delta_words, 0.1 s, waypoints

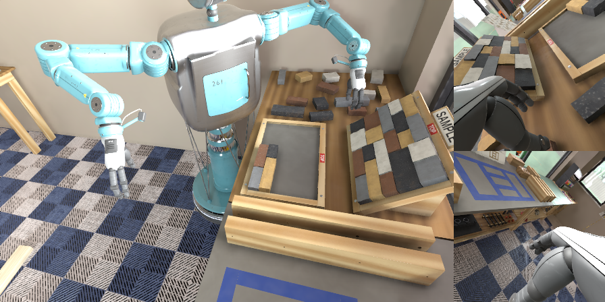R -350 551 519, 0 100 0, 7 0 -100, 96, tips 15 -12 123, 21 106 124, 4 106 125. L 470 642 966, -3 100 0, 1 0 100, 58, tips 15 -10 125, 21 -83 126, 4 -83 125. Base. Camera 715, -7 67 74, 100 10 0

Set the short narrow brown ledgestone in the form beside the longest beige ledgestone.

R near 1 tipaway 0 L right 48 down 8 away 31 cw 11 tipright 2 open 1t500500500i500500500m500500500 B500501500
